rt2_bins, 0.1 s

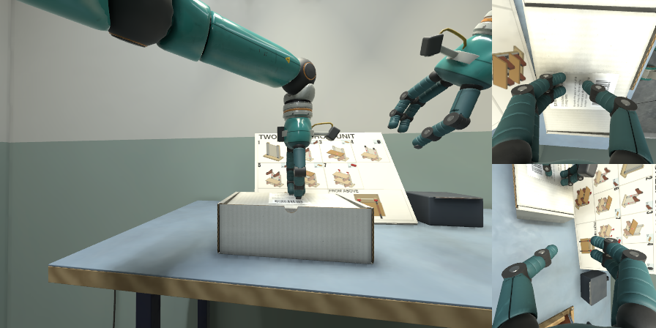R 584 -219 217, 52 41 -75, 82 2 58, 50, tips 0 -34 145, 12 33 147, -12 33 147. L 612 -22 103, 4 0 -100, -100 -1 -4, 24, tips 0 21 145, 12 -20 146, -12 -20 146. Base. Camera 182 15 152, 99 17 1, 17 -99 0

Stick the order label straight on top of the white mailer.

0 130 122 130 129 130 128 155 128 128 128 128 128 128 128 128 128 126 129 134 128 128 128 218 128 126 127 128 130 127 128 130 127 128 128 128
